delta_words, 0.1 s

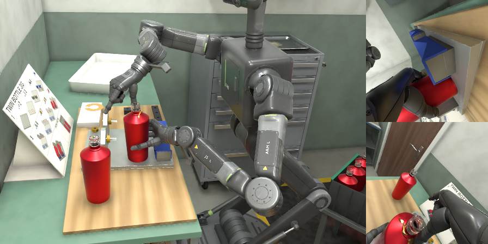R -180 537 1103, -16 98 -13, -73 -20 -65, 73, tips 14 -13 122, 15 106 124, 6 44 74, -10 40 66, -22 39 59. L -137 664 1116, -95 30 -8, 7 -3 -100, 70, tips 16 -3 125, 21 -89 128, 4 -85 126, -12 -86 121, -28 -99 105. Base. Camera 762, 2 46 89, 100 -5 0

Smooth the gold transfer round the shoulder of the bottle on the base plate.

R left 4 up 6 near 1 tipaway 0 open 1t503498499i500500500m500500500r500500500l500500500 L left 1 tipaway 0 close 15t497448491i500522500m500521495r500496500l500503501 B500500500
